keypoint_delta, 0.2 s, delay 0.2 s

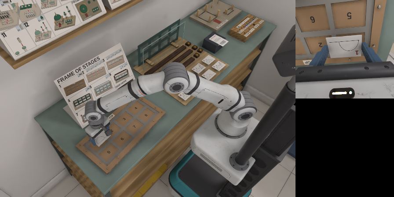R -213 1062 601, 0 100 1, -64 1 -77, 81. Base. Camera 1129, 2 78 62, 100 -2 0

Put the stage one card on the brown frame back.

R484529486494500495503498503 B500500500
